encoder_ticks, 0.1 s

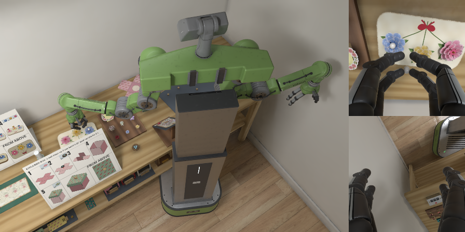R joints 90 -16 92 43 106 164 -74, 79 -608 273, 0 0 -100, 0 100 0, 126, tips 18 -74 147, 18 74 147, -18 74 147, -18 -74 147. L joints 79 15 22 65 134 130 -11, 173 666 87, 1 -1 -100, -43 90 -1, 8, tips 18 12 146, 18 -12 146, -18 -12 146, -18 12 147. Torso joints 795. Base. Camera -792 218 1602, 54 -7 -84, -12 -99 0
3076,1862,3091,2536,3255,3911,1202,126,18,-74,147,18,74,147,-18,74,147,-18,-74,147,2948,2219,2303,2791,3568,3526,1927,8,18,12,146,18,-12,146,-18,-12,146,-18,12,147,795,0,0,2048

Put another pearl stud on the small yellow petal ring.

3075,1862,3090,2538,3255,3910,1203,126,18,-74,147,18,74,147,-18,74,147,-18,-74,147,2983,2279,2261,2739,3605,3461,1932,8,18,12,146,18,-12,146,-18,-10,146,-18,10,145,795,0,0,2048
